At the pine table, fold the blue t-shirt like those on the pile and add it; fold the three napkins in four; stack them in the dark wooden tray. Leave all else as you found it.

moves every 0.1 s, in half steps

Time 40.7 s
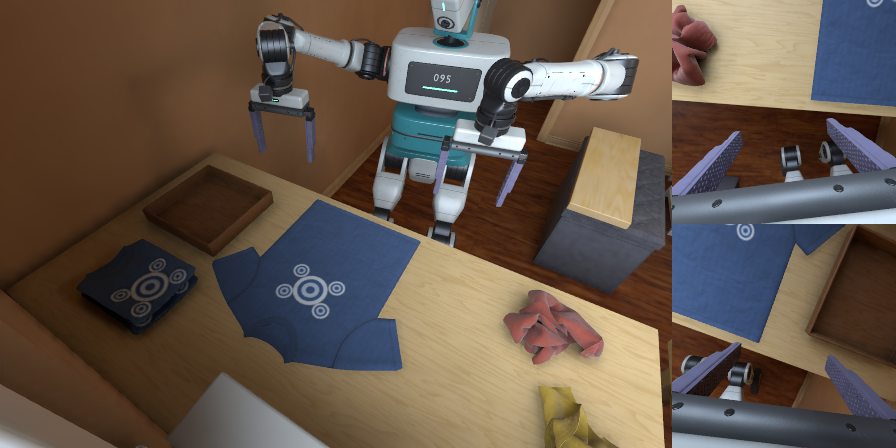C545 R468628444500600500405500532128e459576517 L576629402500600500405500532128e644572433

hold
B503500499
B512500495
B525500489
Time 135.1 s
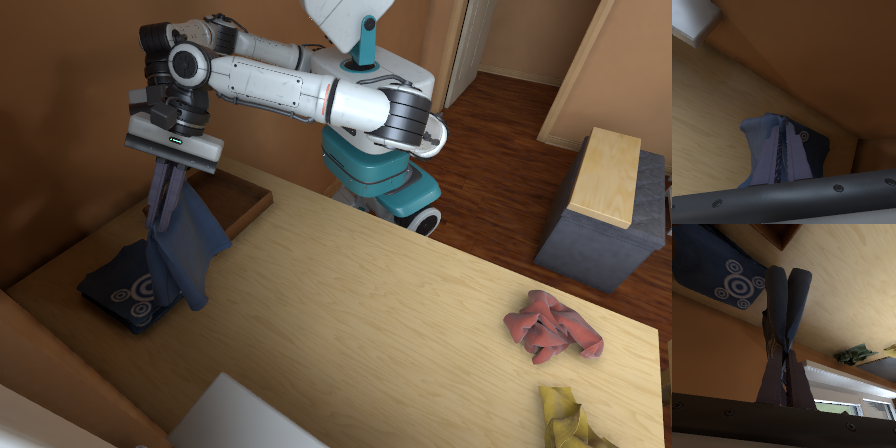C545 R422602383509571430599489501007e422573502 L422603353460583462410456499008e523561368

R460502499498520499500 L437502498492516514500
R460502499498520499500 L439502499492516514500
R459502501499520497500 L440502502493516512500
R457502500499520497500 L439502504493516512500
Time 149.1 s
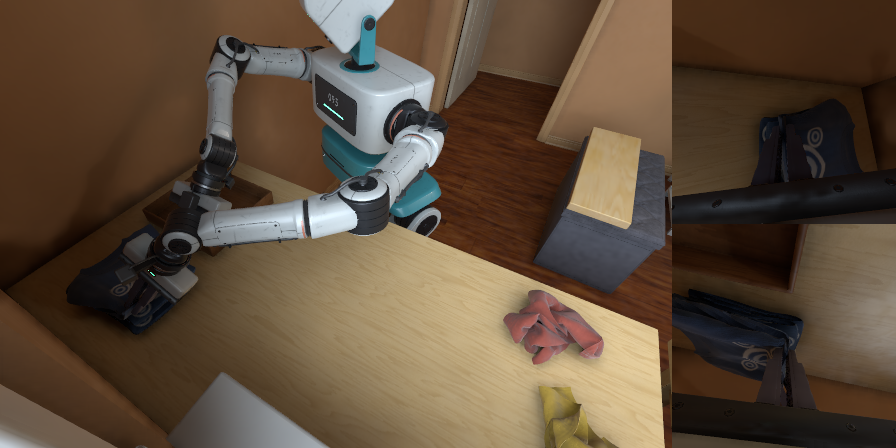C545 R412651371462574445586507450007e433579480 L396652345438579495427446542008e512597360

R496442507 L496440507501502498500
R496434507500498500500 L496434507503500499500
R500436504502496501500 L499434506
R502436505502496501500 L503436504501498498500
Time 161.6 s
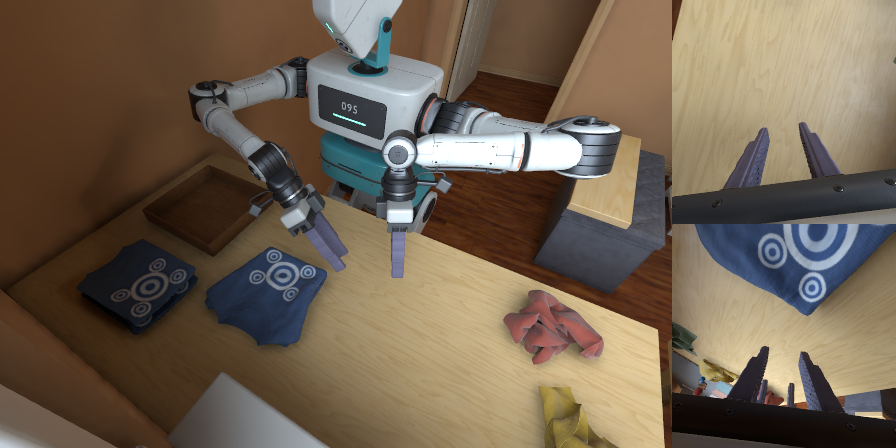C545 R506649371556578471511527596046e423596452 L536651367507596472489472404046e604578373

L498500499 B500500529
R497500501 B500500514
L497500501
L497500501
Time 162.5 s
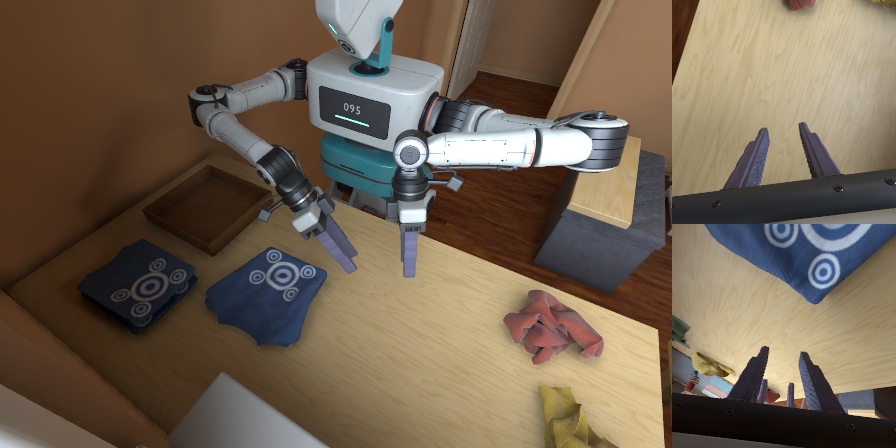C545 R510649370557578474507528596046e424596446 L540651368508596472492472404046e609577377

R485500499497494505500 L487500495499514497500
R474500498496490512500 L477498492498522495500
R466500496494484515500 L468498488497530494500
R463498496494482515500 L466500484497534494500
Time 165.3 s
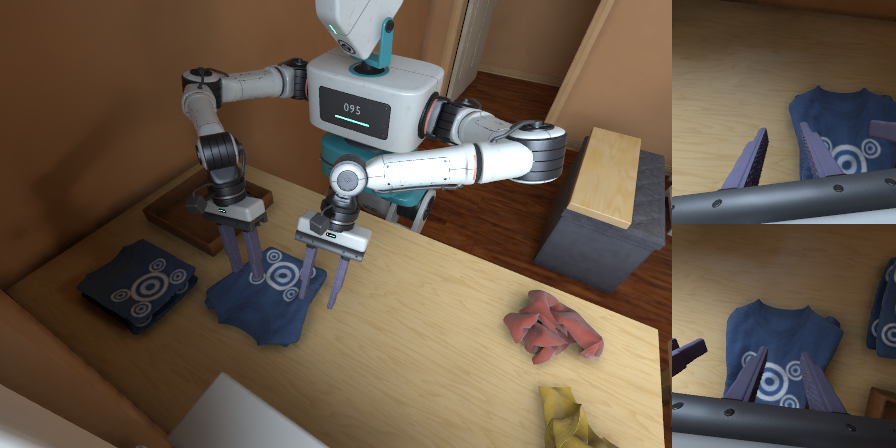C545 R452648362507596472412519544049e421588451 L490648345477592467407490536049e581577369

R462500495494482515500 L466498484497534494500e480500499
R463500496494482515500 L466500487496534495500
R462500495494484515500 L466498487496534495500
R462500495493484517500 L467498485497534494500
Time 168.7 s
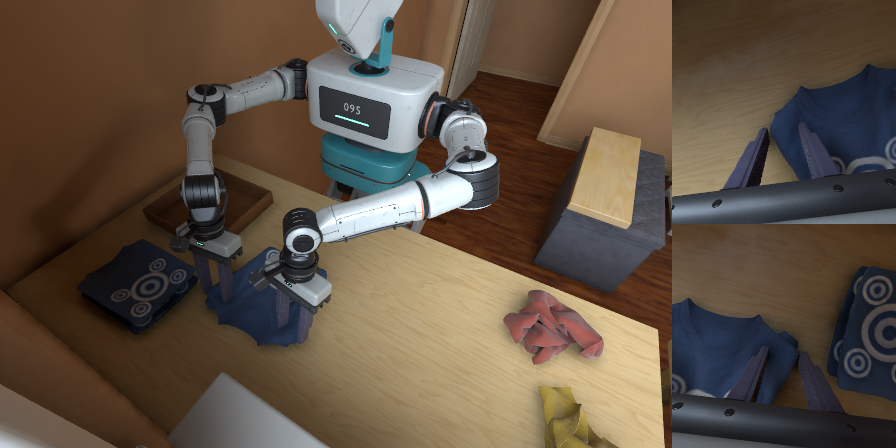C545 R432667361492598481409500541046e423596448 L477667338487598484422500562046e558589367

R500502500500500500488 L500500500500498500488
hold
hold
hold
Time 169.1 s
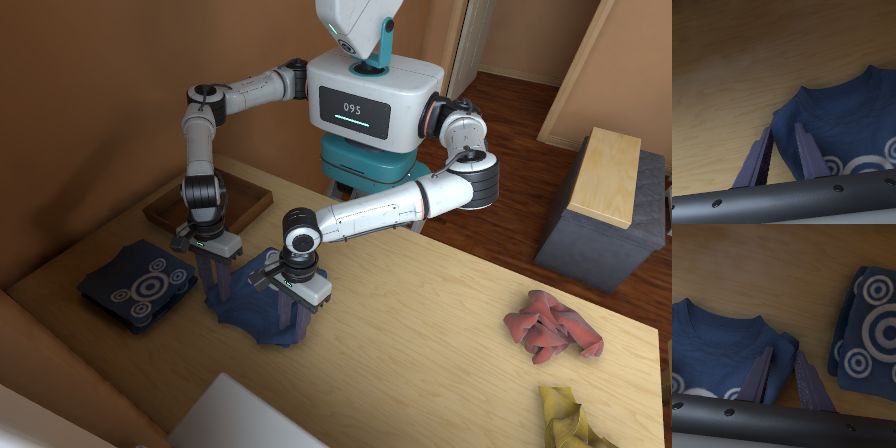C545 R432667361492598481409501541034e423596448 L477667338487598483421500562034e558589367

hold
hold
R498500499502500501490 L501502498500500500490
R498500499502500501490 L501500498500500500490
R500500500500500500497 L501500498500500500497
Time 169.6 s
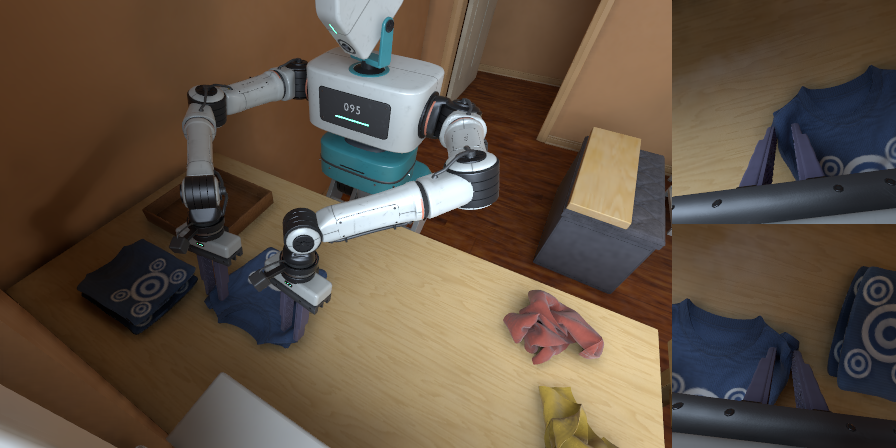C545 R432667361492598481409500541024e423596447 L478667338487598484421500562024e558589367

hold
hold
hold
R498502499500500500490 L500502500500500500490
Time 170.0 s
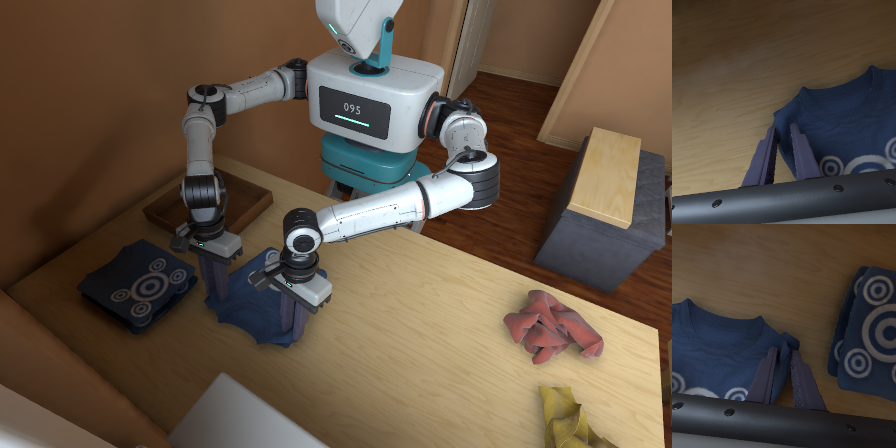C545 R433667361492598481409500541021e423596448 L478667338487598484421500562021e558589367

R497502501500500500490 L500502500500500500490
R500502500500500500494 L500500500500500500494
R500500500499500502494 L500500500500500500494
L500500500500500500494
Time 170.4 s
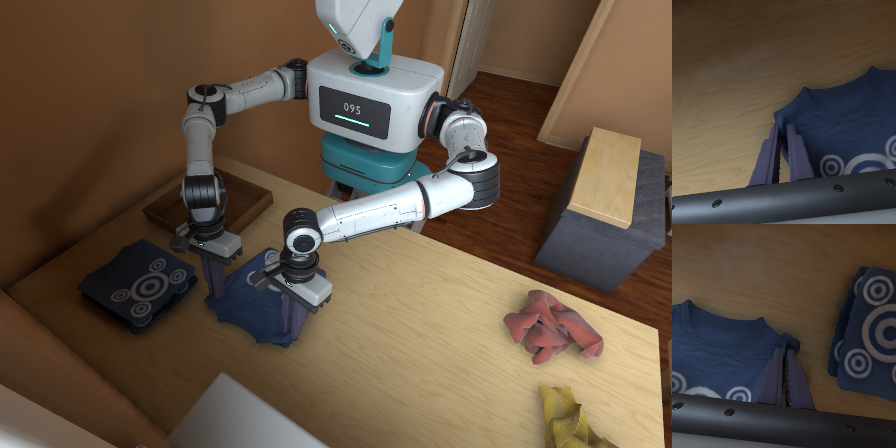C545 R432667361492598481409500541005e423596448 L477667338487598484421500562008e559589367

hold
hold
R500502500500500500490
hold
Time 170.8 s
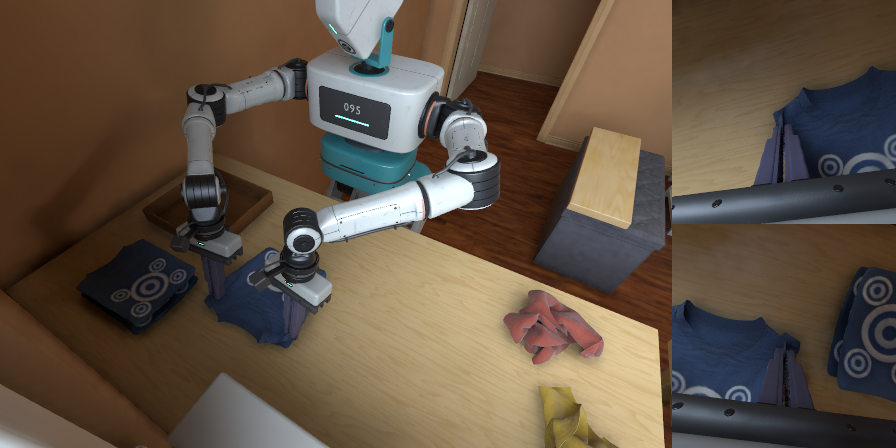C545 R432667361492598480409500541004e423596448 L477667338486598484421499562004e559589367

hold
hold
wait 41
R501492503e502488501 L502494501e499488502
R502482505 L503482504498500499500
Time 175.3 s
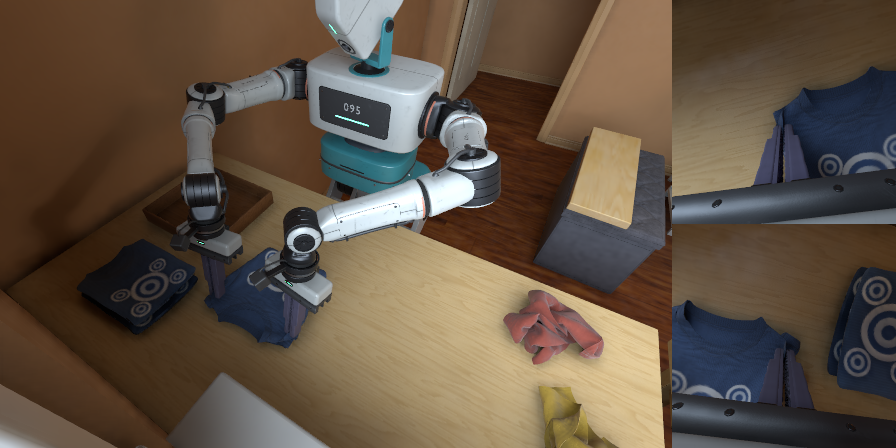C545 R433666362491598480409500541004e423595448 L478666338487598483421500562004e559588368

R504470509496500503500 L504466509496502503500
R509458514 L507456513495500504500
R512452516495500502500 L510450515494500503500
R511452517494500503500 L512452516494500503500
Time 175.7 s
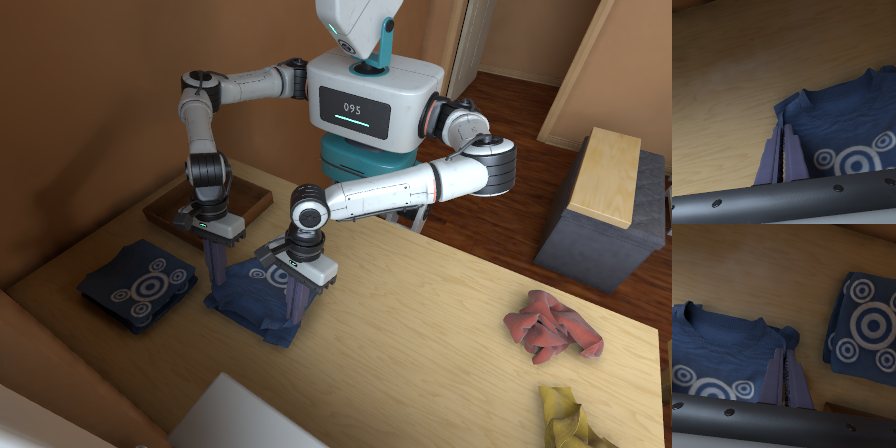C545 R434658364490597477409500541004e420589452 L479658341484597480422500562004e563583368

R510454519494500503500 L511454517495500504500
R512454520495500502500 L512454520496500503500
R513456523496500503500 L513456523496500503500
R514460525495500504500 L515460524495500504500
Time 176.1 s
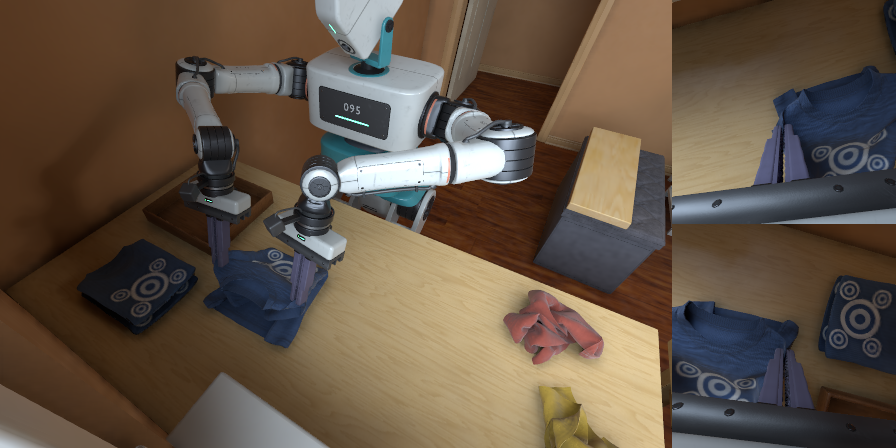C545 R437647370487595472409500541004e417583457 L482647346481595476422500562004e569577369

R515462526494500503500 L517462527495500504500
R518464530495500502500 L518464530495500504500
R519468533 L519468533
R520470535 L522470535498500499500e519476510
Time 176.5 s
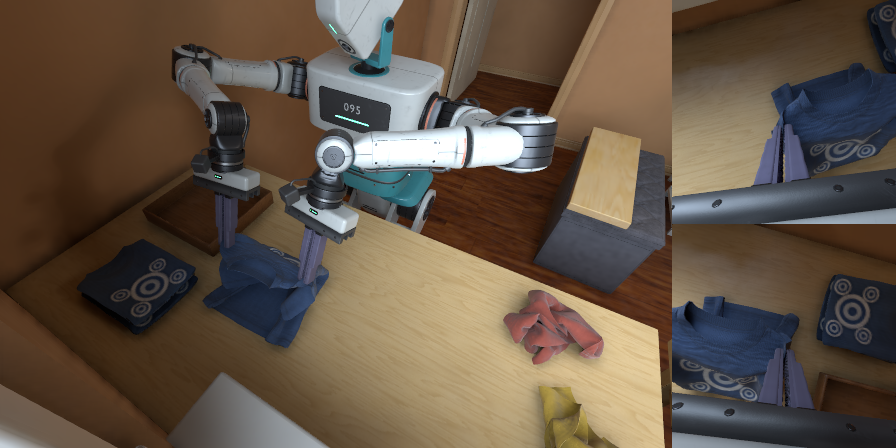C545 R441639376486594468409500541004e414579463 L486639353478594473422500562004e575573371

R523474537 L524472536e519476510
R522476539 L525476538e520482509
R524480540 L524480540e520486509
R524482540 L524480540e520486509
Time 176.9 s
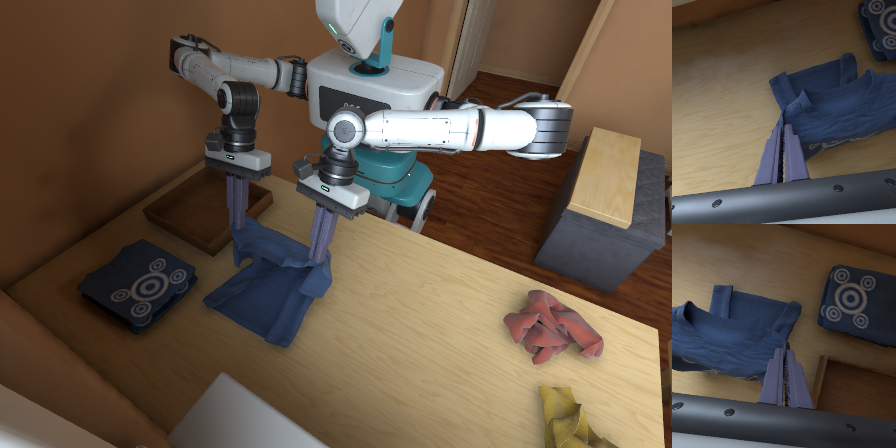C545 R446634384486594468409500541004e413575467 L491634361478594472422500562004e580568373

R526482541 L526484541e520488509
R525486543 L526488541e519488508
R521492536 L521490536
R516494529 L518492530
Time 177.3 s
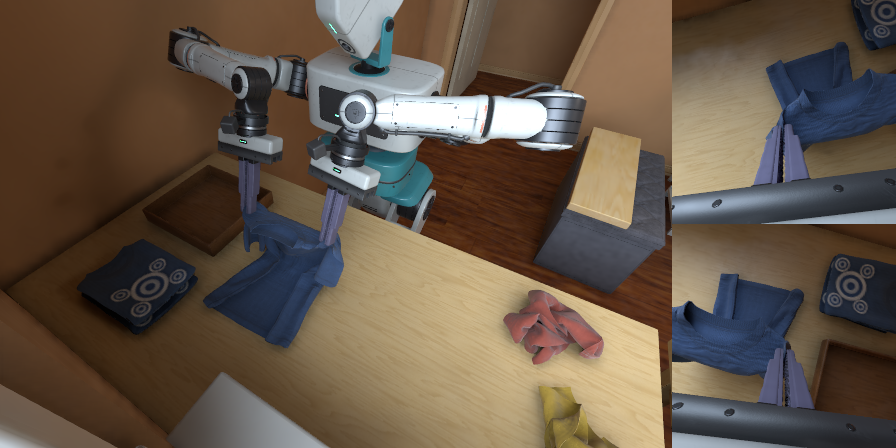C545 R451631393486594468409500541004e411572471 L496631370478594472421500562004e584566375

R513496523 L513496523
R509498514 L509498514
R503500506 L505500507
R501500503
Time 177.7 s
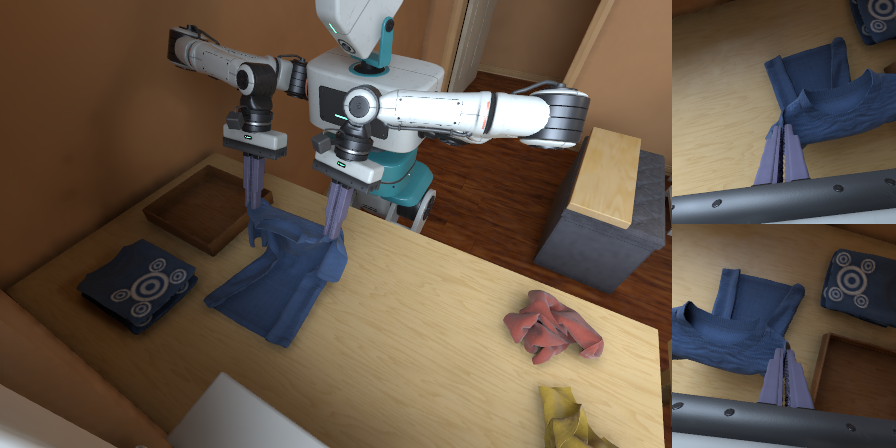C545 R453631397486594469409500541004e411571472 L498630373479594473422500562004e586565375

hold
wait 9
R499500497 L499500497 B499500500
R496500495 L498500495 B498500500
R496500495 L497500494 B496500500
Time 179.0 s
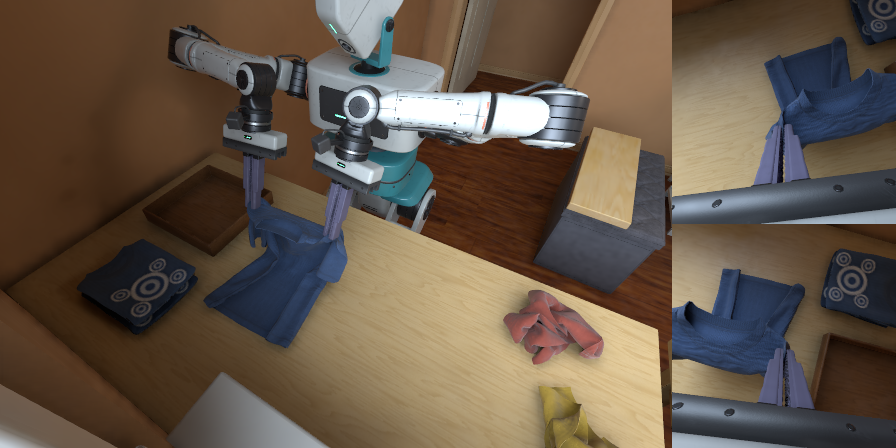C545 R453631396486594469409500541004e411571472 L498630373479594473422500562004e586565375

R495500493e504494500 L495500493 B495500500
R494500490 L494500490 B494500500
R492498489 L493500487 B493500500
R490500488 L491500486 B492500500
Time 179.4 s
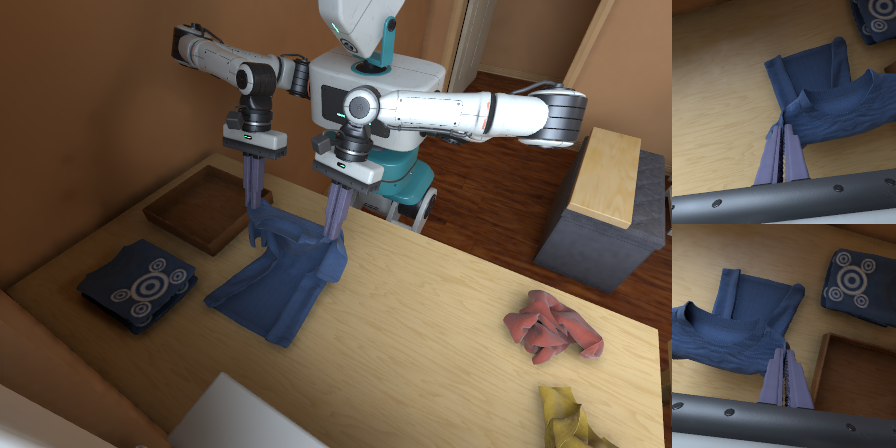C545 R453631396486594469409500541004e413571474 L498631373479594473422500562004e586566377

R490500485 L491500486 B492500500
R489500483 L491500484 B491500500
R489500483 L487500482 B489500500
R487500482 L487500482 B488500500
